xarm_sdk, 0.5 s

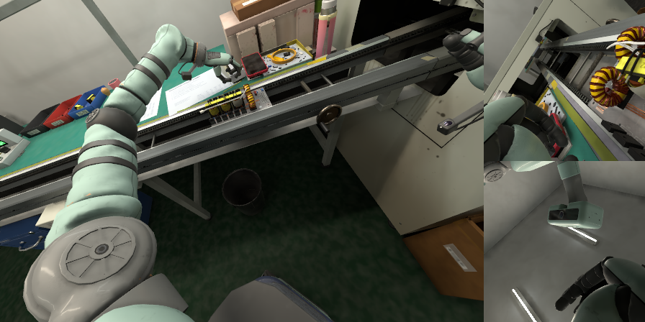R 606 -7 959, 11 88 47, -84 -17 52, 9, tips 13 24 104, 13 55 105, 6 36 62. L 686 457 820, 24 -8 -97, -61 77 -21, 5, tips 15 -27 91, 15 -52 92, 5 -36 63. Camera 290 55 1100, 35 50 -79, 55 -79 -27
right.set_servo_cartesian([606.2, -6.6, 958.8, 48.0, 45.5, 139.8])
right.set_gripper_position(93)
right.move_thumb(12.6, 24.3, 104.2)
right.move_index(13.0, 55.1, 105.3)
right.move_middle(5.7, 36.4, 61.7)
left.set_servo_cartesian([686.1, 456.6, 819.8, -167.8, 7.9, -139.9])
left.set_gripper_position(50)
left.move_thumb(14.6, -27.0, 91.0)
left.move_index(14.8, -52.3, 91.6)
left.move_middle(5.2, -36.4, 62.5)

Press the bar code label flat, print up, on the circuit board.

right.set_gripper_position(98)
right.move_thumb(12.7, 25.0, 104.2)
right.move_index(12.6, 55.6, 104.5)
right.move_middle(5.6, 36.4, 61.9)
left.set_servo_cartesian([650.2, 449.2, 826.7, -168.0, 5.3, -139.4])
left.set_gripper_position(49)
left.move_thumb(14.4, -26.9, 90.9)
left.move_index(14.3, -52.1, 91.6)
left.move_middle(5.4, -36.5, 63.1)
